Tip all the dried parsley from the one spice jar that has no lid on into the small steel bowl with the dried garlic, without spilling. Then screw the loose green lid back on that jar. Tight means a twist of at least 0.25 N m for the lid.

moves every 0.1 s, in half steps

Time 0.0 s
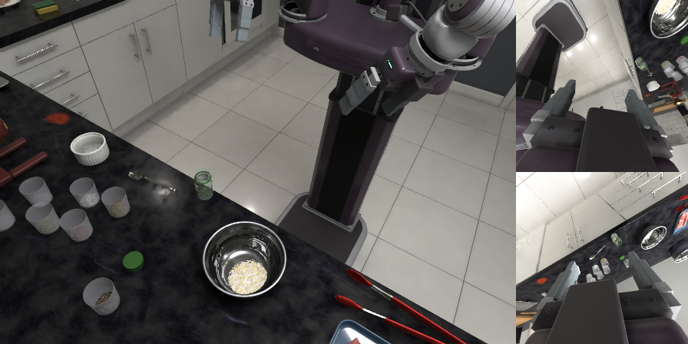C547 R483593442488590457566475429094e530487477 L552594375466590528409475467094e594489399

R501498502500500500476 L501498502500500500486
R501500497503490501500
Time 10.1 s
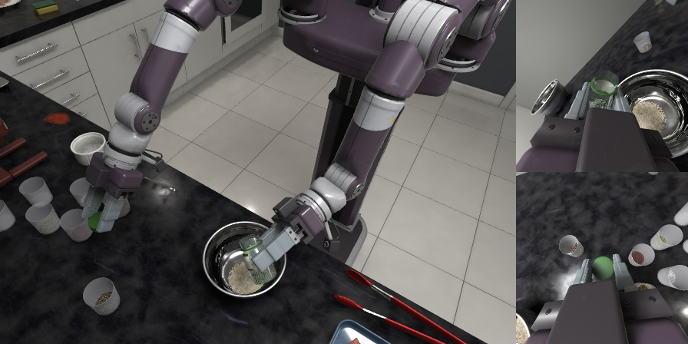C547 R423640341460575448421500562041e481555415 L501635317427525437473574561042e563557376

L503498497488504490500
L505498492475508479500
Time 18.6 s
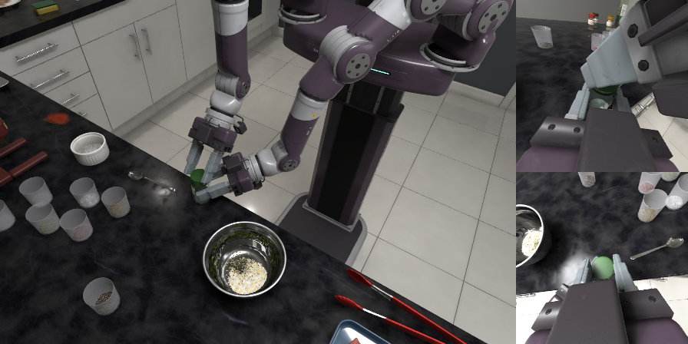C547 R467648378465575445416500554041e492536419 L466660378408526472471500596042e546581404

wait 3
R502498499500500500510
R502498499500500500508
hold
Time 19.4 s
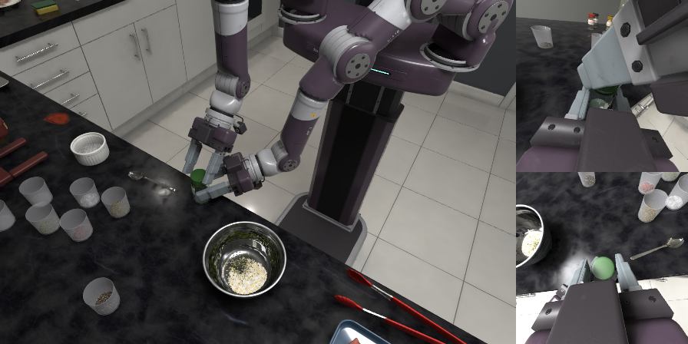C547 R467648378465575445416500554049e492536418 L466660378408526472471500596042e546581404

hold
R504498500507494502500
R506496500523480504500
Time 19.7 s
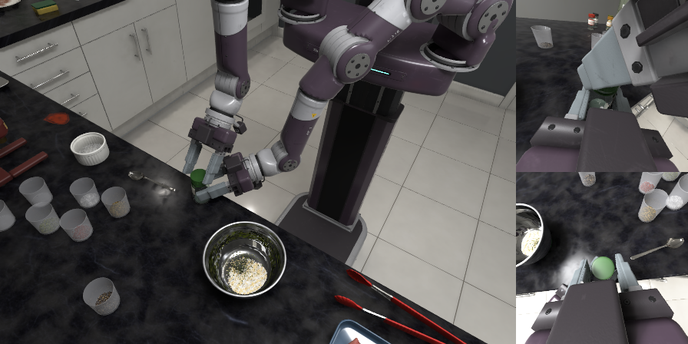C547 R467648378465576446415498552049e493535418 L466660378408526472471500596042e546581404

R506494500539462507500
R507496502553444506500
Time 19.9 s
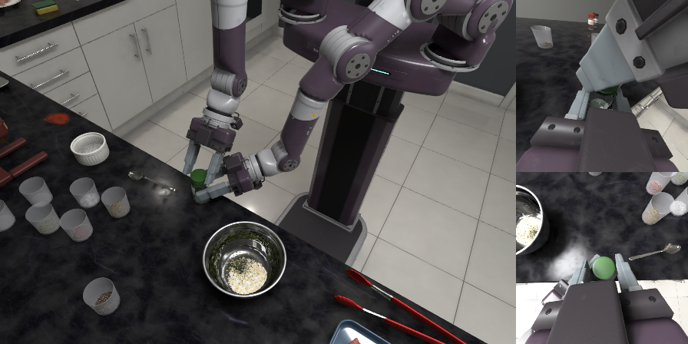C547 R468647378470583452409490539049e493532419 L466660378408526472471500596042e546581404

R508498504551446505500
R505496502533462503500
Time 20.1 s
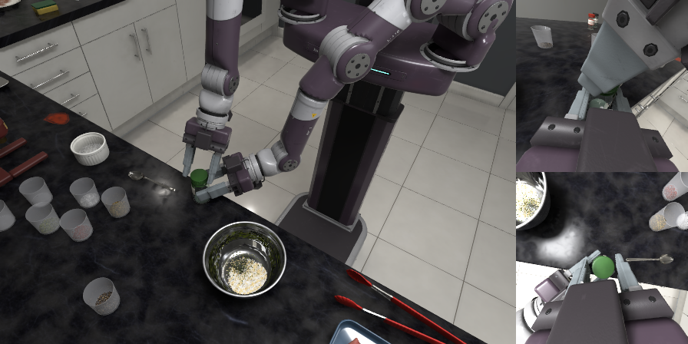C547 R468647378477590464403482517049e494530419 L466660378408526472471500596042e546581404

R503498501517478500500
R503500503513484500500
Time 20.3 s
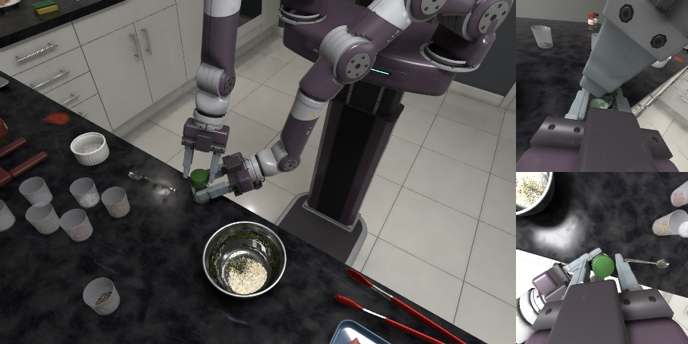C547 R468647378480592467402481508049e493529419 L466660378408526472471500596042e546581404

R503500503513484500500
R504500500510482498500
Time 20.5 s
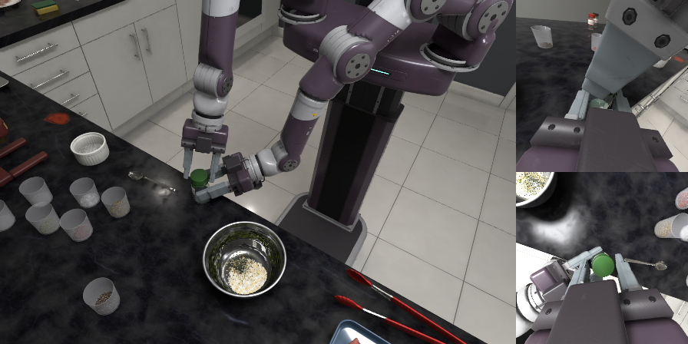C547 R468647379482594471402481499049e493529419 L466660378408526472471500596042e546581404

R500498500511484500500
R499498503511484500500
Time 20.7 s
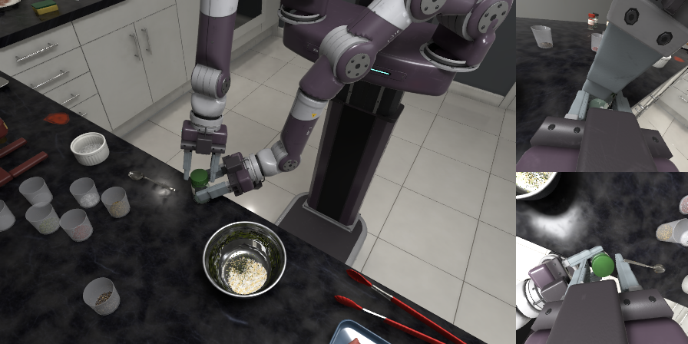C547 R468647379484595474402481492049e493529418 L466660378408526472471500596042e546581404

R503500503511484500500
R506502504514476497500
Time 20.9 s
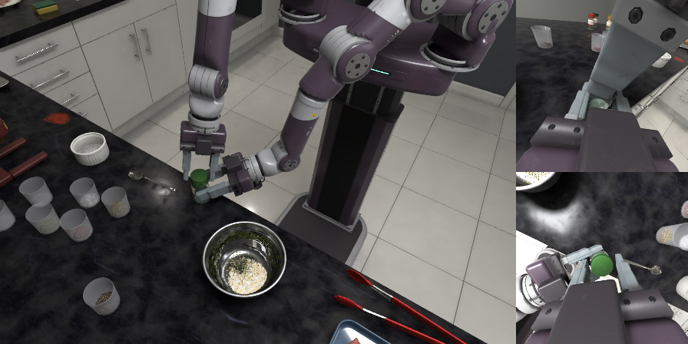C547 R468648379485596477403481487049e493529417 L466660378408526472471500596042e546581404

R503504503526452495500
R502508506535428491500
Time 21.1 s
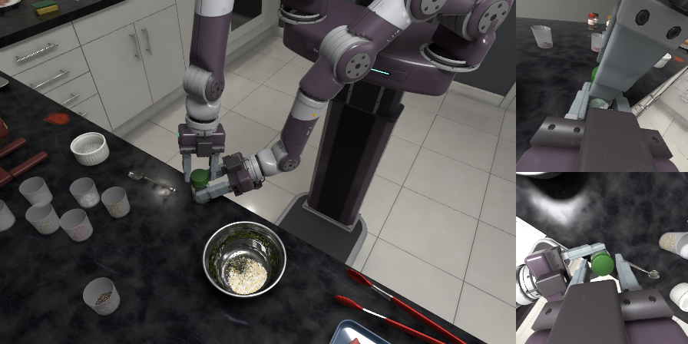C547 R469648379490598484406486468049e492531417 L466660378408526472471500596042e546581404

R500508506533416492500
R500504504523412494500
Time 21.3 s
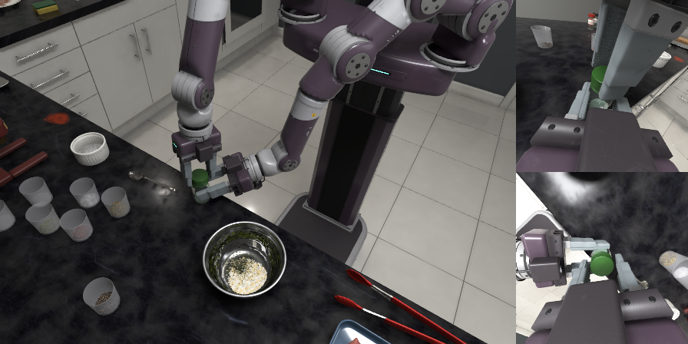C547 R468649380497600495421495439049e491534415 L466660378408526472471500596042e546581404

R501500502511408496500
R501500502504406499500
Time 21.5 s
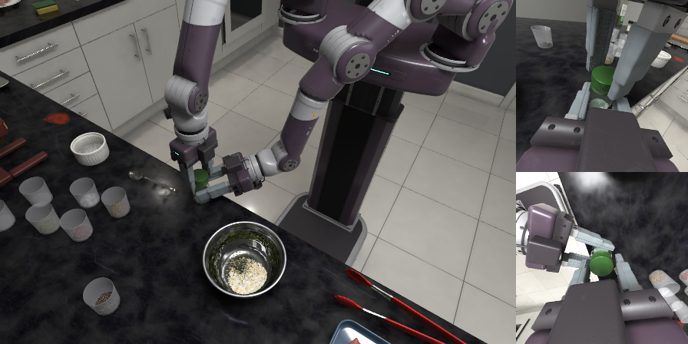C547 R468650380500600500446500416049e490536415 L466660378408526472471500596042e546581404

R503498501500408500500
R503498501500414500500
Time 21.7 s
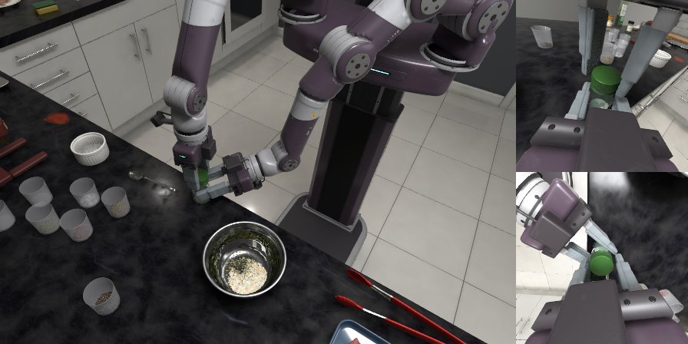C547 R468650380500600500478500402049e490536415 L466660378408526472471500596042e546581404

R503498501500432500500
R503498501498452501500
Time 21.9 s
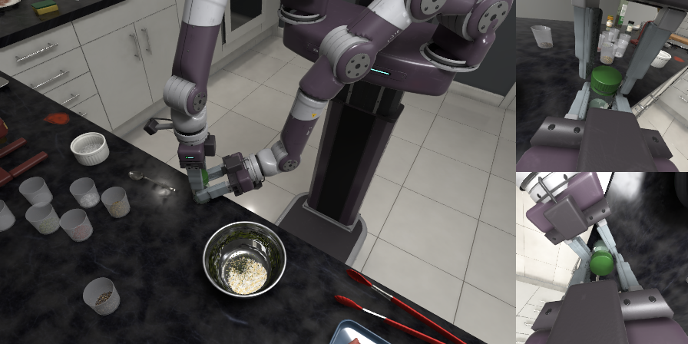C547 R468650380501600500505500400049e490536415 L466660378408526472471500596042e546581404

R503498501498476501500
hold
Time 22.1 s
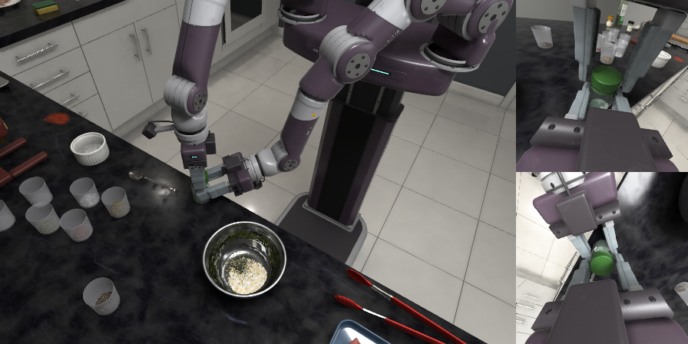C547 R468650380500600500515500401049e490536415 L466660378408526472471500596042e546581404

hold
R502498499501500502460
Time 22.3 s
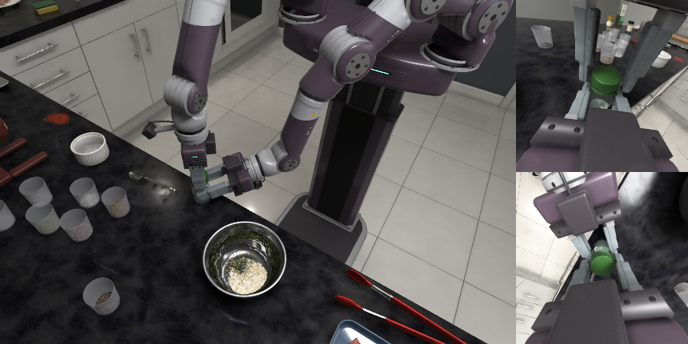C547 R468650380500600500516500401049e490536415 L466660378408526472471500596042e546581404

R504498499501500502460
R506498500500500500460
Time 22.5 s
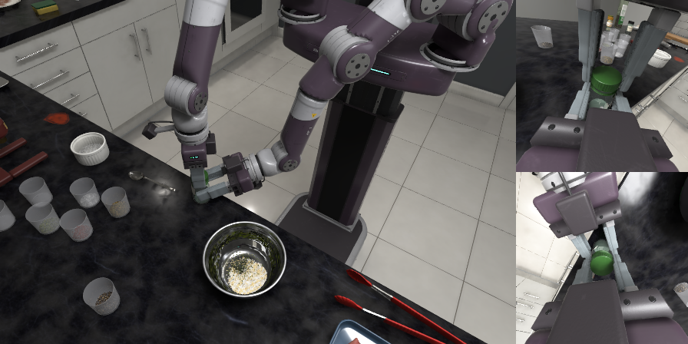C547 R468650380500600500516500401041e490536415 L466660378408526472471500596042e546581404

R506498500
R506498500500508500500
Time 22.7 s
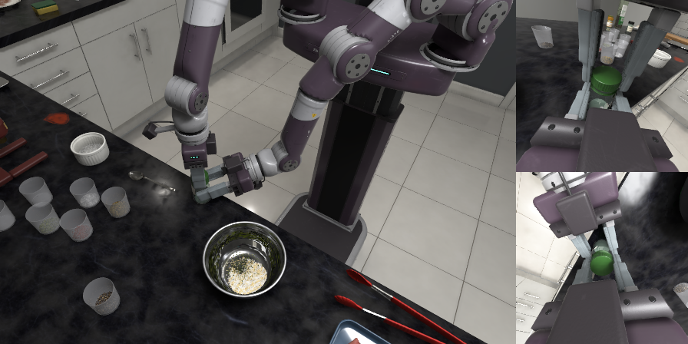C547 R468650380500600500515500401041e490536415 L466660378408526472471500596042e546581404

R506500500500534500500
R506502500499562498500
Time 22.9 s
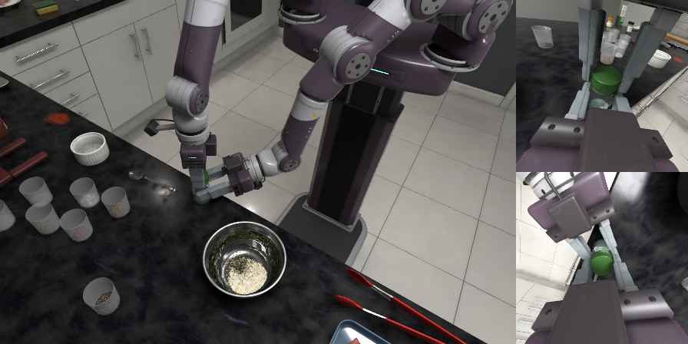C547 R468650380500600500499500400041e491536414 L466660378408526472471500596042e546582404

R504502500499584498500
R504502500500596500500
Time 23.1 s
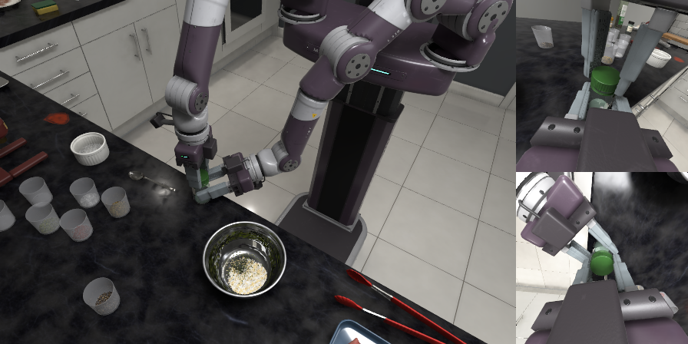C547 R468650380500600500467500406041e490536415 L466660378408526472471500596042e546582404

R504502500500602500500
R506500498500604500500
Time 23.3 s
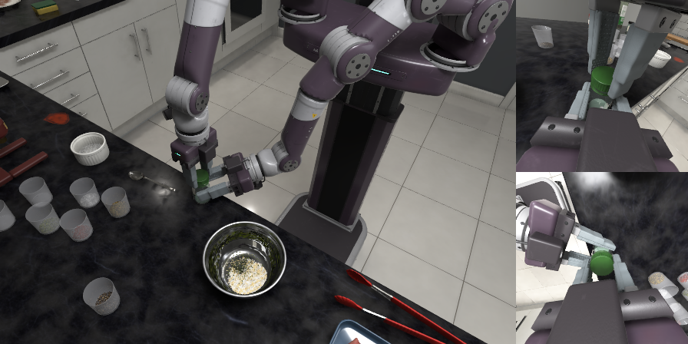C547 R469650380500600500434500425041e491536415 L466660378408526472471500596042e546582404

R504500499499602498500
R504500499497602499500
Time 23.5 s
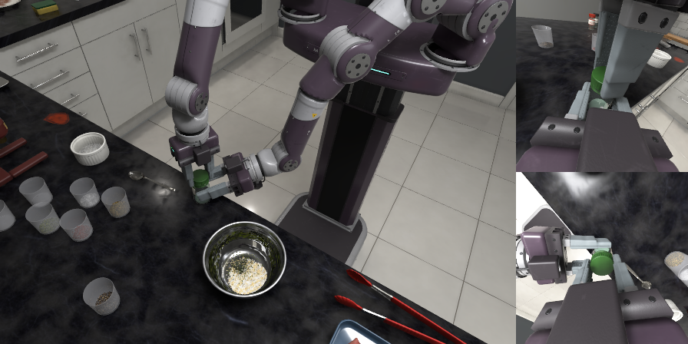C547 R469650380500600500411500454041e490536415 L466660378408526472471500596042e546581404

R504502499498604501500 L501498502
R504500499500604500500
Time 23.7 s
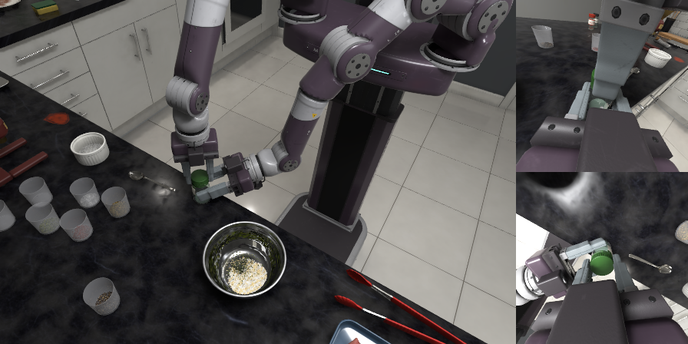C547 R469650380500600500400500491041e491536415 L466660378408526472471500596042e546581404

R504500499500604500500
R504500499498602501500
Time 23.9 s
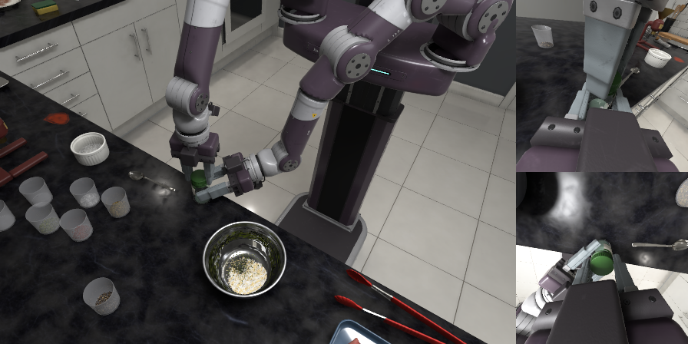C547 R469650380500600501404500529041e491536415 L466660378408526472471500596042e546581404

R504500499498602501500
R502500499498602501500
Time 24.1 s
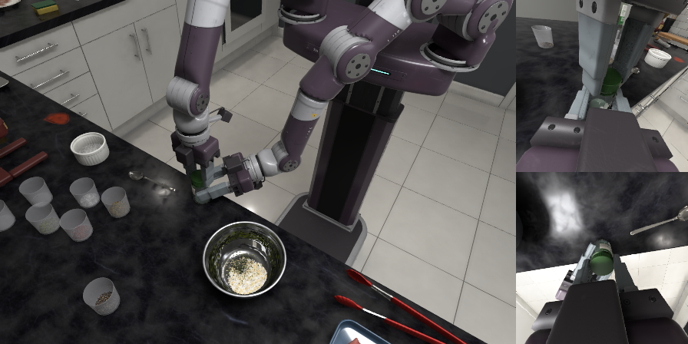C547 R469650380500600500422500562041e491536415 L466660378408526472471500596042e546581404

R502500499498602501500
R502500499500604500500
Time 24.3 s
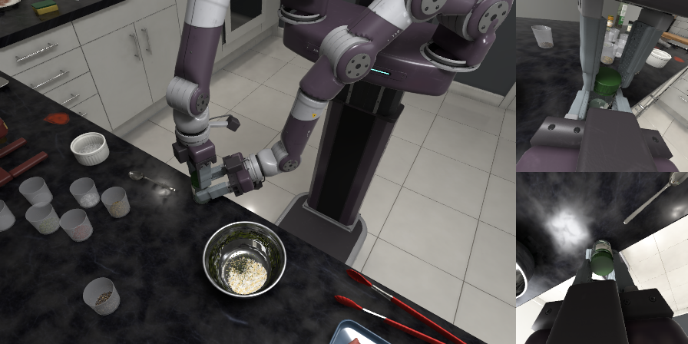C547 R469650380500600500443500582041e491536415 L466660378408526472471500596042e546581404

R502500499500602500500
R502500499498602501500
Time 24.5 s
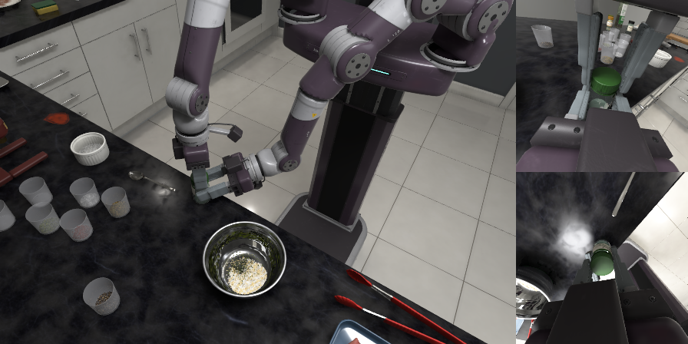C547 R469650380500600500487500599041e491537415 L466660378408526472471500596042e546581404

R503500501498600501500
R503500501500600500500
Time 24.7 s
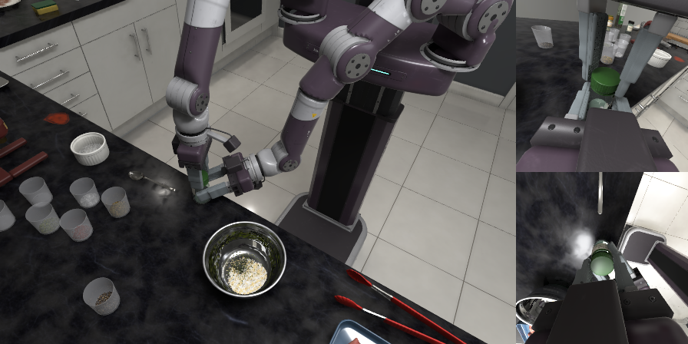C547 R469650380500600500524500597041e491537415 L466660378408526472471500596042e546581404

R503500501500602500500
R503500501500600500500
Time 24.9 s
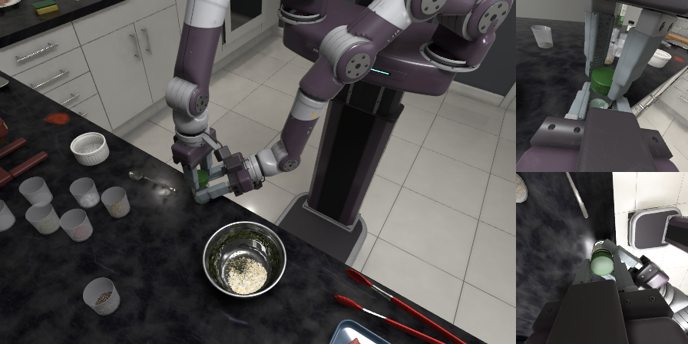C547 R469650380500600500559500581041e491537415 L466660378408526472471500596042e546581404

R503500501500592500500
R503500501500580500500
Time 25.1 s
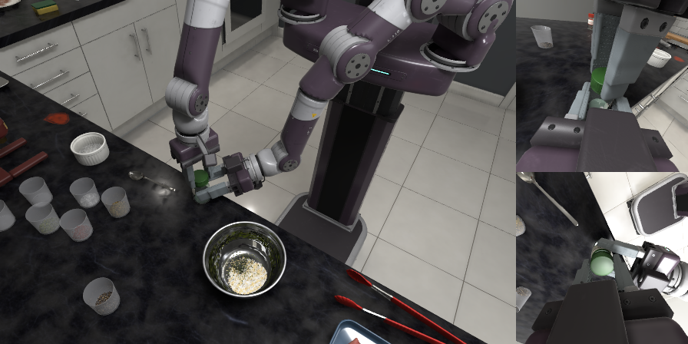C547 R469650380500600500582500557041e491537415 L466660378408526472471500596042e546581404

R503502501500568500500
R503502501500556500500
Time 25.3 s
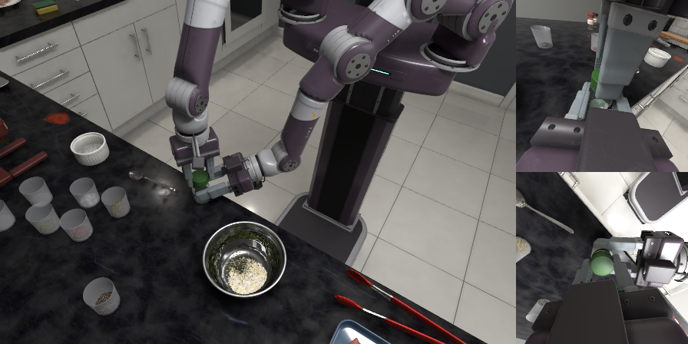C547 R469650380500600500593500537041e491537415 L466660378407526473472500596042e546581404

R503500501500542500500
R503500501500530500500
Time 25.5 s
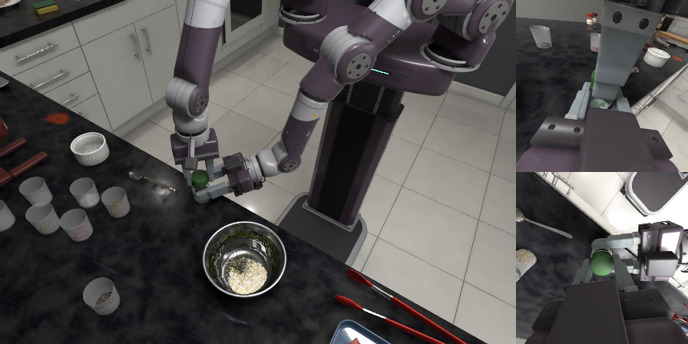C547 R469650380500600500597500524041e491537415 L466660378407526473472500596042e546581404

R504500500500518500500
hold
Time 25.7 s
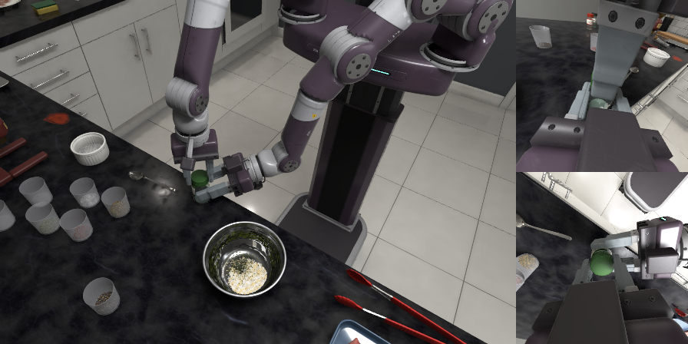C547 R469650380500600500598500520041e491537415 L466660378407526473472500596042e546581404

hold
R503498501500500500500
hold
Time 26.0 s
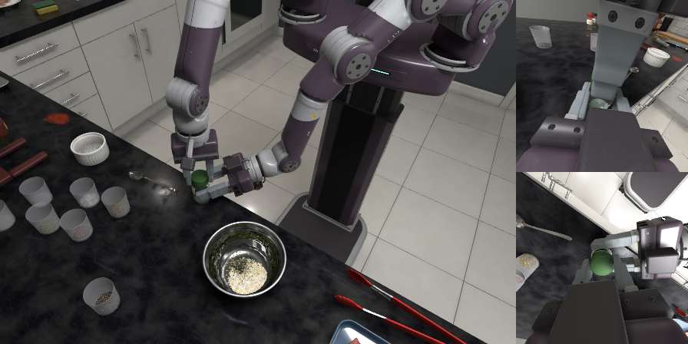C547 R469650380500600500598500520041e491537415 L466660378407526473472500596042e546581404

hold
hold
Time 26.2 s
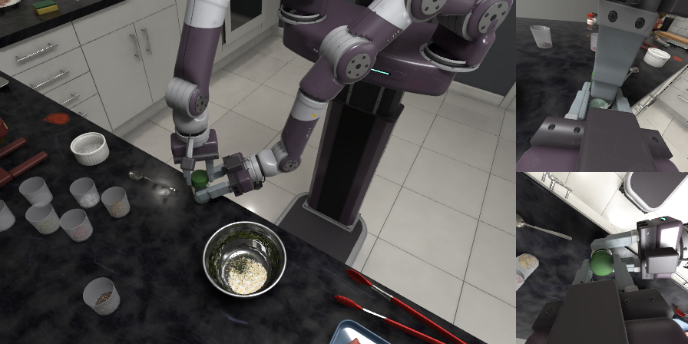C547 R469650380500600500598500520041e491537415 L466660378407526473472500596042e546581404

R503498501500502500510 L502498499500498500528
R503498501500502500509
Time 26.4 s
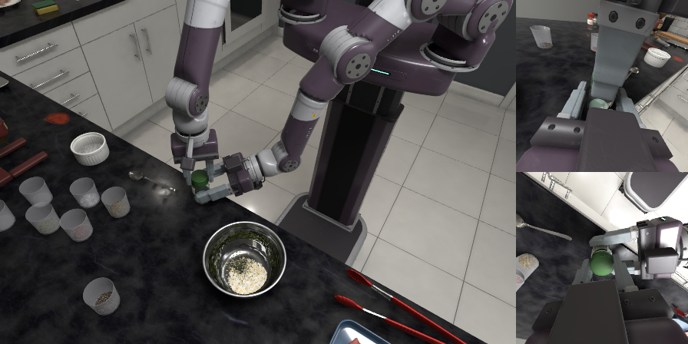C547 R469651380500600500598500520051e491537415 L466660378407526473472500596069e546581404

hold
hold
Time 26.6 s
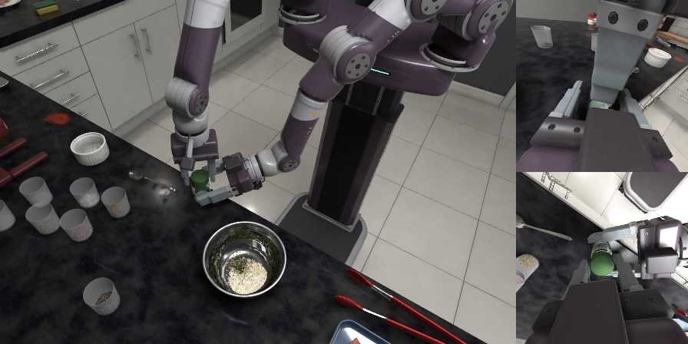C547 R469651380500600500598500520050e491537415 L466661378408526472471500596070e546581404

R503496501 L505498502
R503480501 L517492506
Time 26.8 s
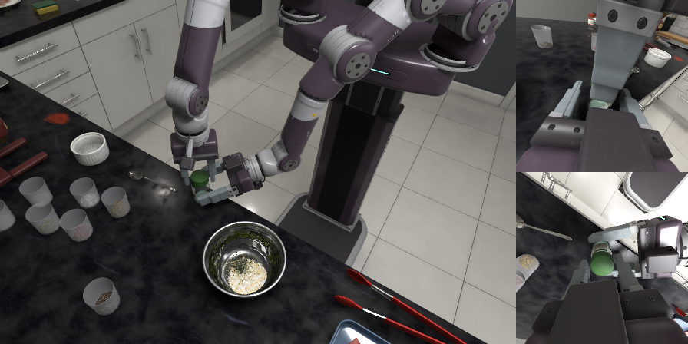C547 R469650380500600500598500519050e491537415 L467660378408526472471500596070e546581404

R503462501498502501500 L534484511
R497446503491504505500 L545476513500500496500
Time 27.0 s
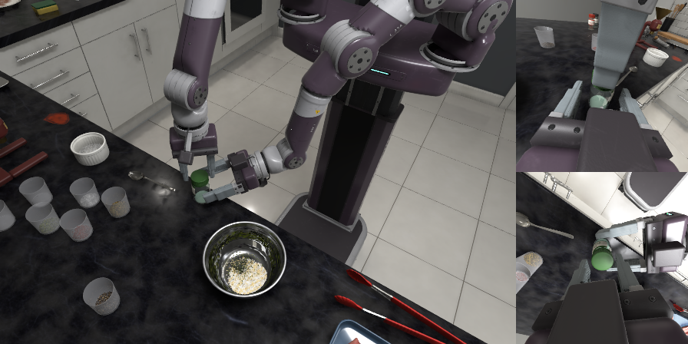C547 R468647380500600499598500519050e491534416 L470659379408527472471500596070e546579405

R487438505481504513500 L547468512503500490500
R477446506472506521500 L540466511506500481500
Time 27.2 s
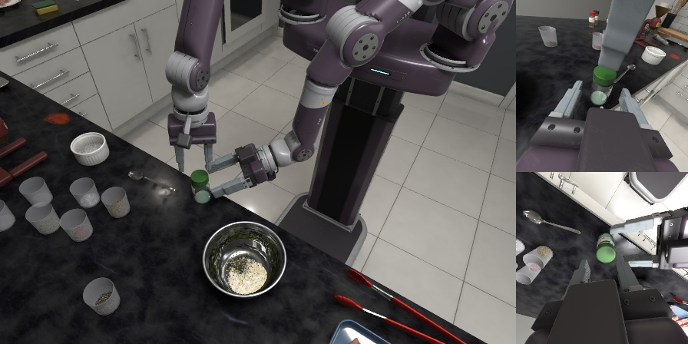C547 R466639381493599490598508516050e492527419 L476655381409532473471500596070e547572405

R472462510467508525500 L531466510507500474500
R467474510463508527500 L522466507510500469500
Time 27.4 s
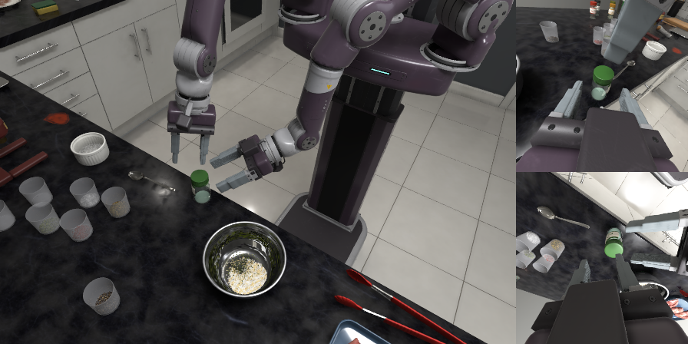C547 R464636382486597481598517513050e493522423 L478652382412539473471500596070e547563405

R466478511461508527500 L518464504509500467500
R464480513465508528500 L517462505509500467500
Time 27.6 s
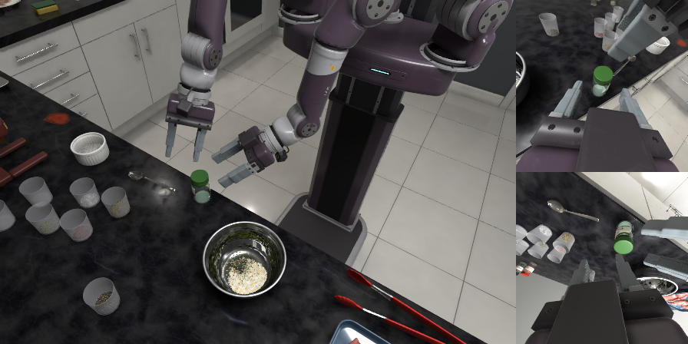C547 R460634382476591467596528506050e493519427 L480649382417550475471500596070e548553405

R464482518469510526500 L517462506509500467500
R468484518477510519500 L517464505510500469500
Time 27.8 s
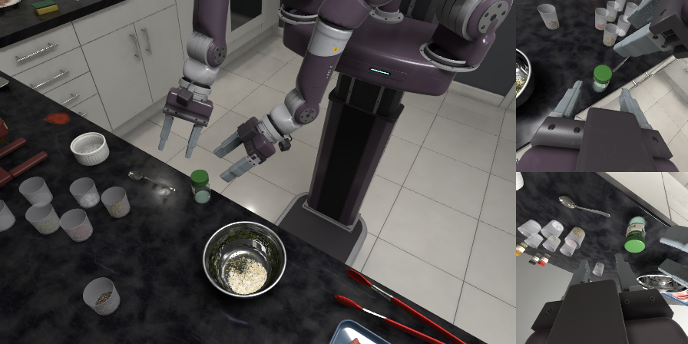C547 R455632385464583456592539498050e491519429 L482644383426563478471500596070e549545406

R472486517486508514500 L516468503509500471500
R483490511494506507500 L513474501507500478500
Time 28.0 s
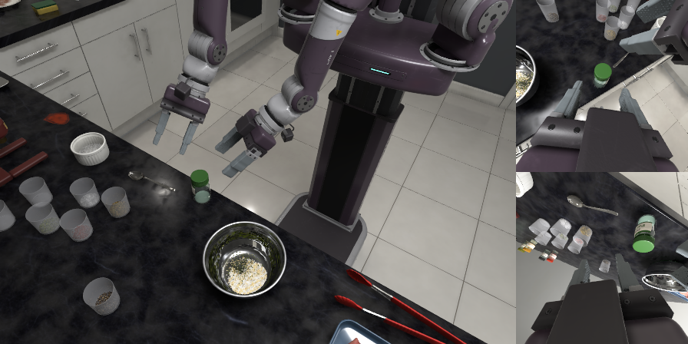C547 R451631386460579454590542493050e490520430 L483641383432570480471500596070e551538406

L510480503505500483500
R503498501 L507488502
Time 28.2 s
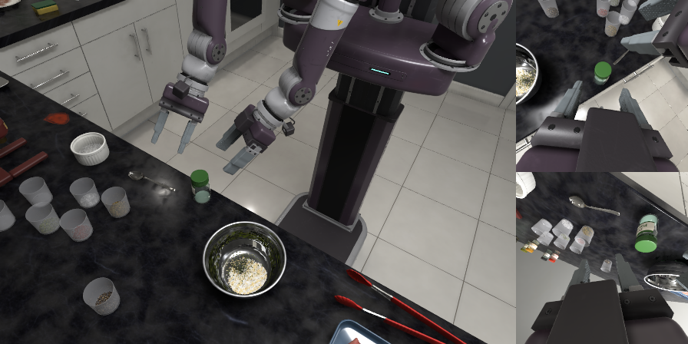C547 R451630386460579454590542493050e490520431 L484639384435574481471500596070e551535406

hold
hold
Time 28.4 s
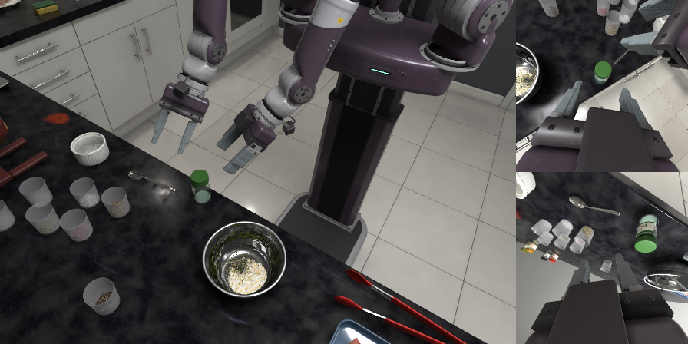C547 R451630387459579454590542493050e490520431 L484639384436574481471500596070e552534406

hold
hold
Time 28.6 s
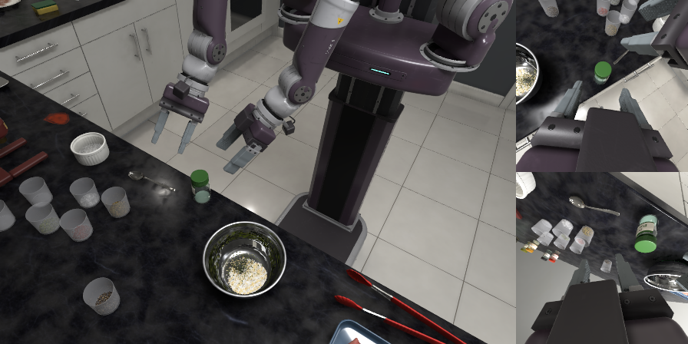C547 R451630387459579454590542493050e490520431 L484639384436574481471500596070e552534406

hold
hold
